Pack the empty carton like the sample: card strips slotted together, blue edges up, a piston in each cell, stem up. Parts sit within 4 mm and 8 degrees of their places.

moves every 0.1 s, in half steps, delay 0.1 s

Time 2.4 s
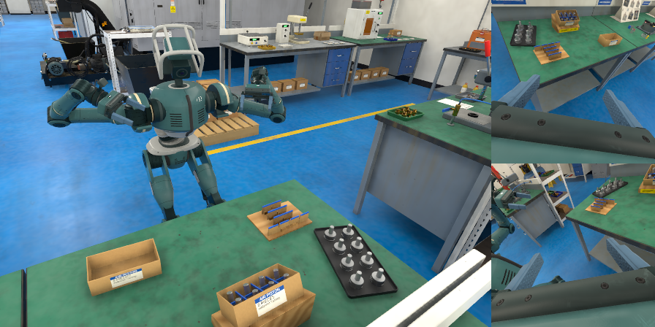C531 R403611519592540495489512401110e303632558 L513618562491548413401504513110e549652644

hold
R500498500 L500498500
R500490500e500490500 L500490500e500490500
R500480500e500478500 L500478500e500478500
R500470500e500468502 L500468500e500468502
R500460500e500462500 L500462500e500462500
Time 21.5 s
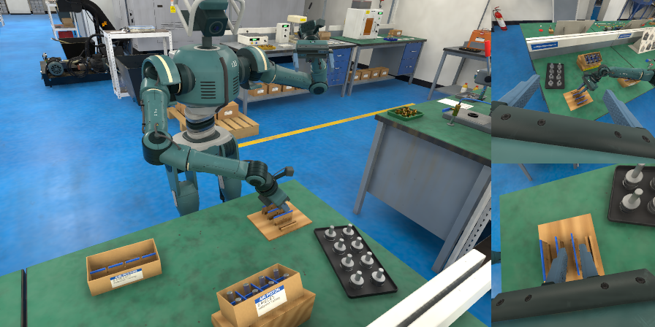C531 R540665455550581531553500415022e440607448 L561563517501548412400504501110e586597602

R515512509500502500500
R527526518
R527532518
R517532511
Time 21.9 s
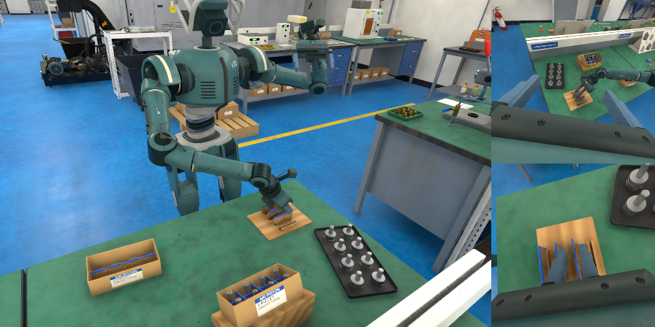C531 R544669458550581531552500415022e443609449 L561563517501548412400504501110e586597602

R506524504
R502514500
hold
hold
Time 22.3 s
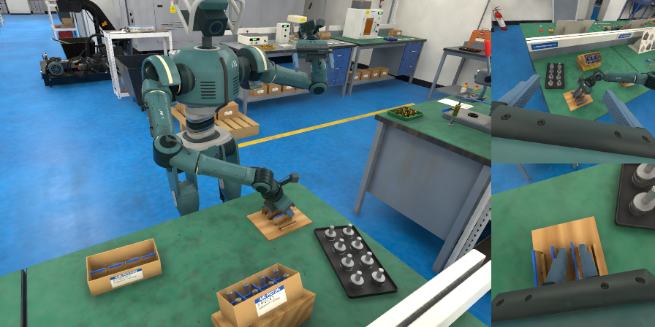C531 R546674459550581530552500415022e446611451 L561563516501548412400504501110e586597602

R500500500500502500478
hold
R498500500500500500500
hold
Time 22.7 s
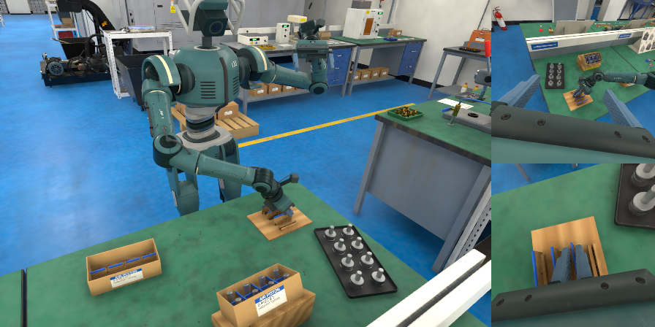C531 R546674459550581530552500414006e446611451 L561563516501548412400504501110e586597602

R500500500
hold
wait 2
R500482500
R498462498500502500500
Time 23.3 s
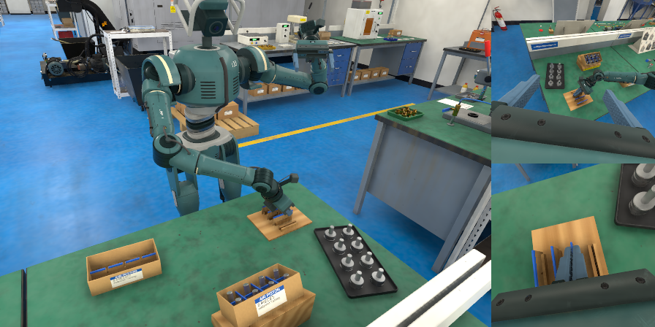C531 R546673459550581530552500414002e446611451 L561563516501548412400504501110e586597602

R490436493500514500500
R477420483500526500500
R452426469500534500500
R429448458502536500500e414458473
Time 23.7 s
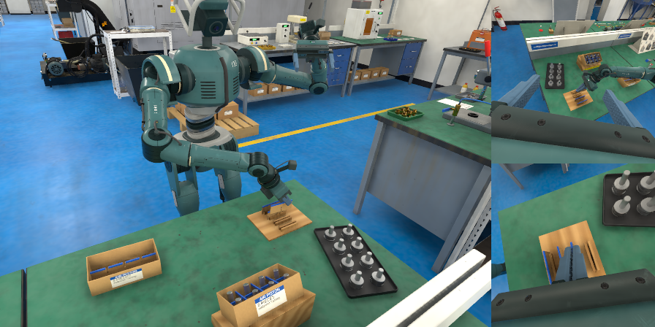C531 R543661457553581524542499409002e440605447 L561563516501548412400504501110e586597602

R415472449502534500500
R408488446502530500500
R406498446502528500500
R406500446500528502500
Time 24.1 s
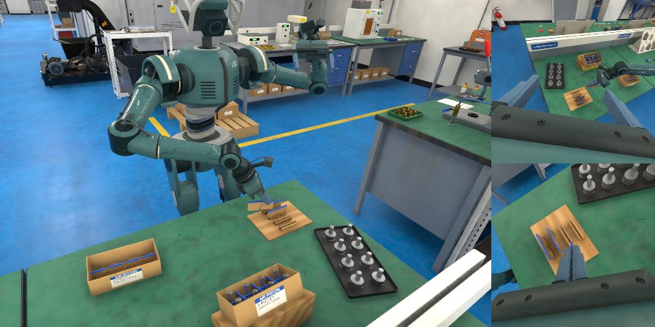C531 R523653445558581509515500401002e419598443 L561563516501548412400504501110e586597602

R406500446500528502500
R404502446500530500500
R404502444500530500500
R404500444500528500500
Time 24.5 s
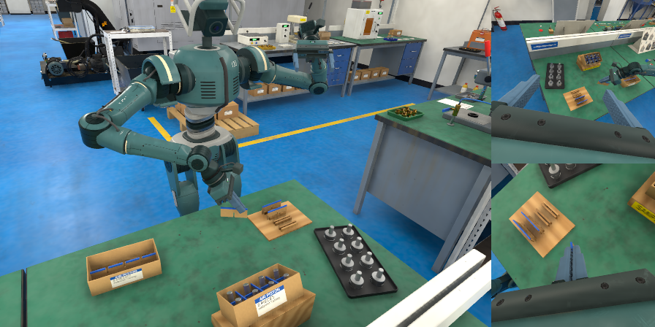C531 R501653433558581495492500400002e399595446 L561563516501548412400504501110e586597602

R404500446500528500500
R406500446500528500500
R404502444500528502500
R404502444500528502500
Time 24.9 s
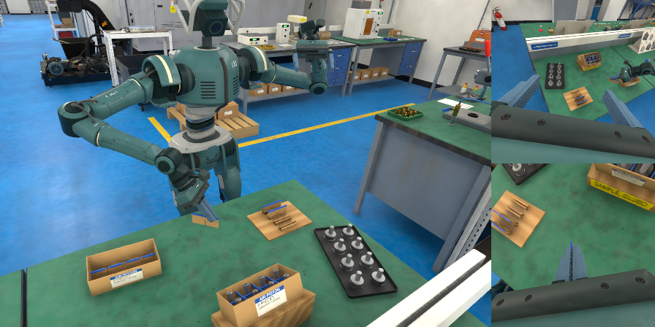C531 R482653422557581484473500404002e382590453 L561563517501548412400504501110e586597602

R402502444500530500500
R402500444500530500500
R402500446500530500500
R404500446500528500500
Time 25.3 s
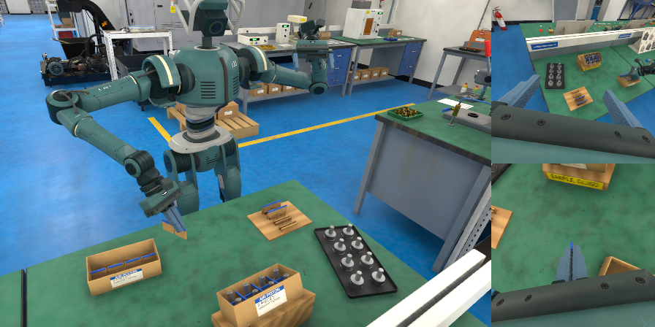C531 R458653408551581471450500413002e371585461 L561563517501548412400504501110e586597602

R402502444500528502500
R404502446500528502500
R413506451500526500500
R425512459500522500500
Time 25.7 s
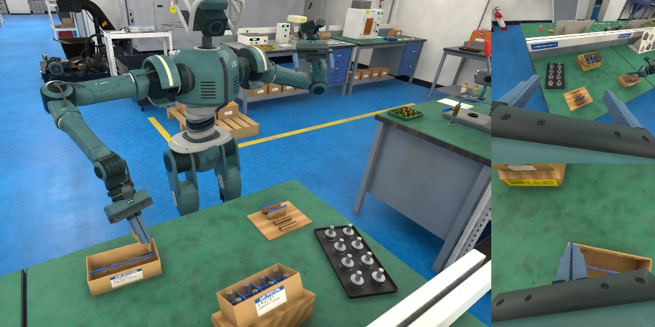C531 R437653397543581461433500426002e365580467 L561563516501548412400504501110e586597602

R452518473500514500500
R477520487500508500500
R494512496
R500504500
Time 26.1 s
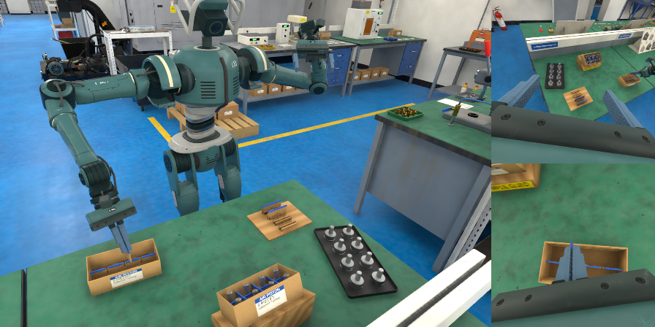C531 R427657392539581457426500433002e364579468 L561563516501548412400504501110e586597602

hold
hold
R498514498
R498524496
R498524498
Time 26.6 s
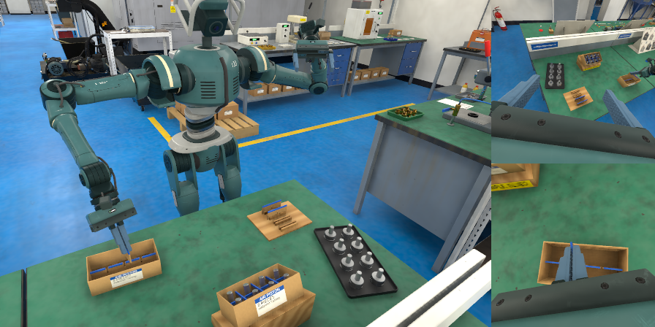C531 R427658392539581457426500433002e364580468 L561563517501548412400504501110e586597602

R500516500500502500500
R498512498500516500500
R494512496500530500500
R494512496500536500500
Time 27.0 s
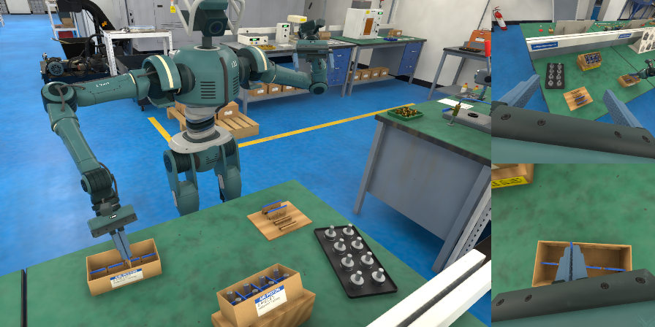C531 R427662391537581455422500437002e365581467 L561563517501548412400504501110e586597602

R494512496500534500500
R496516498500522500500
R498522500
R500516500
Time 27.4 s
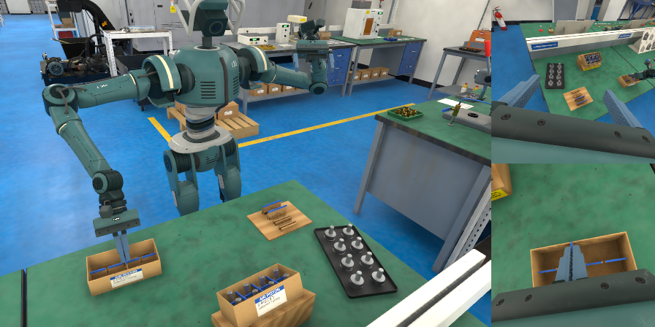C531 R426665390526581447410500456002e366582465 L561563517501548412400504501110e586597602

hold
hold
R494504498
R490508495500502500500
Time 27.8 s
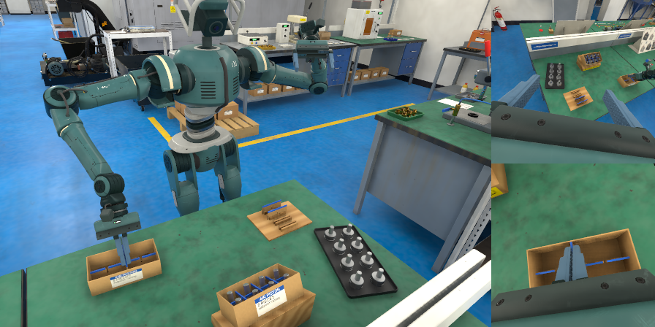C531 R426667390525581447410500456002e367583465 L561563517501548412400504501110e586597602

R494514496
R498518498
R500522500
R502522500
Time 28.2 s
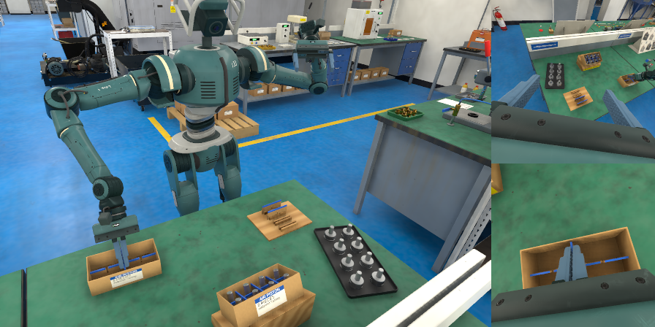C531 R424670390525581447410500457002e368584464 L561563516501548412400504501110e586597602

R500516500
R498510500
hold
hold
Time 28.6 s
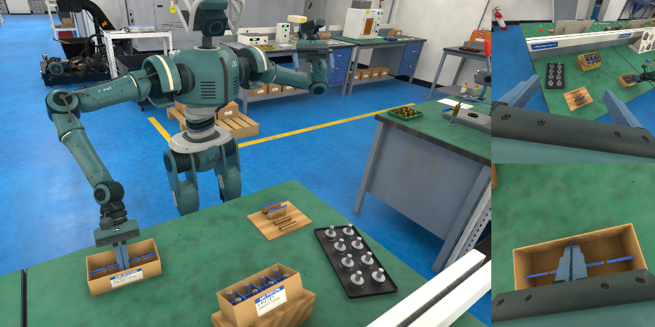C531 R424674390525581447410500457002e369586463 L561563516501548412400504501110e586597602

hold
R502502500500500500515
R502502500500500500512
hold
hold
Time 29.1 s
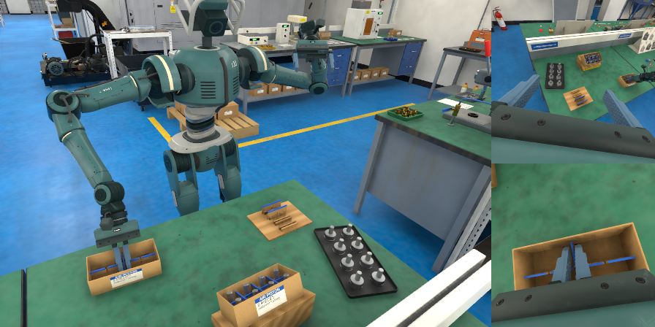C531 R424674390525581447410500457013e369586463 L561563517501548412400504501110e586597602

R500492500
R500462500
R502432500500496500508
R521432511500484500500
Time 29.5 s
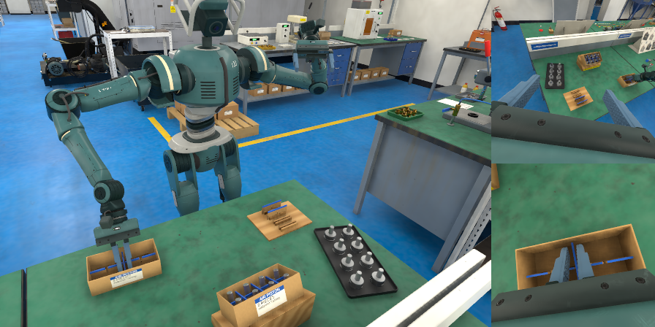C531 R424671390525581447410500457014e368584464 L561563516501548412400504501110e586597602

R544448527500470500500
R565470540500464500500
R579488549500464500500
R590498556500464500500
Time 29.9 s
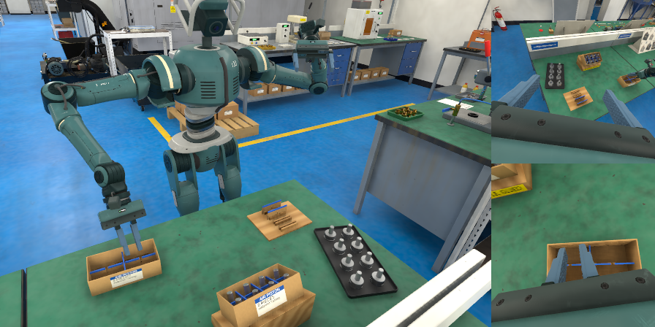C531 R433659395535581453419500441022e365581467 L561563517501548412400504501110e586597602

R590500558500462500500
R590500558500462500500
R590502558500464500500
R590502558500464500500
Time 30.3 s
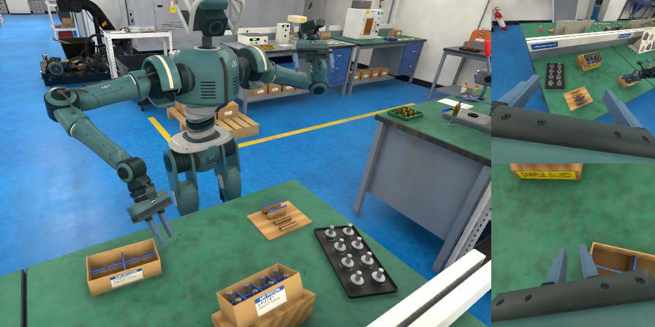C531 R453659408546581464439499420022e369584463 L561563517501548412400504501110e586597602

R590500556500462498500e540522469
R590500558502462498500
R588500559500464500500
R586502561500464500500
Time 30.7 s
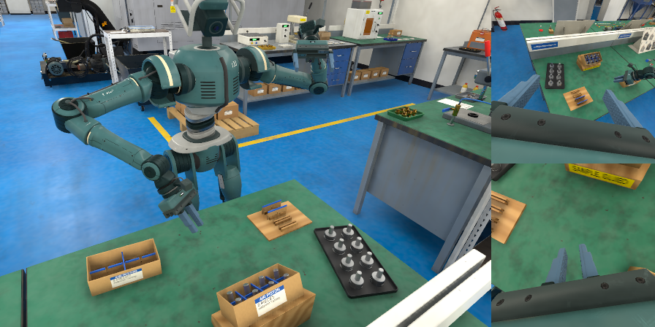C531 R473659420555581479464500407022e377590456 L561563516501548412400504501110e586597602

R588500559500464500500
R588500559500464500500
R586500559500464500500
R586502559500462500500
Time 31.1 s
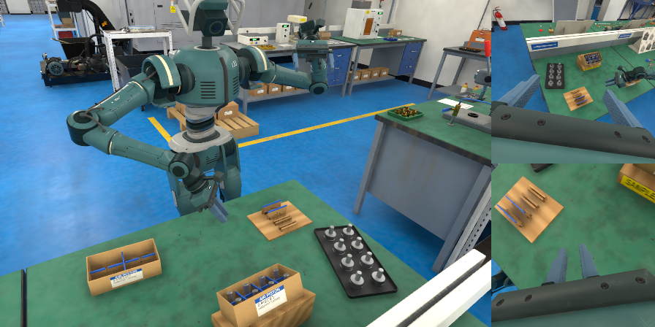C531 R493659433558581495492500400022e390596450 L561563516501548412400504501110e586596602

R586502559500462500500e581518477
R584502559500464500500
R584500557500464500500
R584500559500464498500
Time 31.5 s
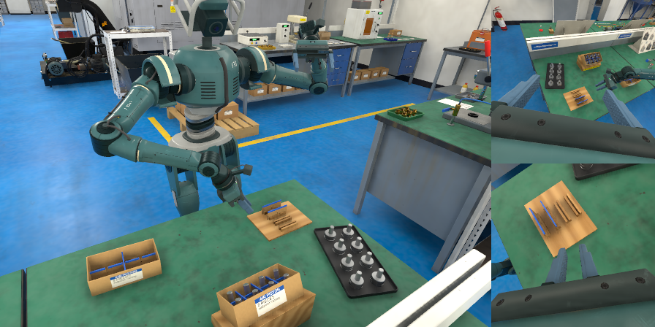C531 R512660446557582512520500402022e408601445 L561563516501548412400504501110e586597602

R584502557500464498500
R575510551500468500500
R561518542500474500500
R538524526500484500500
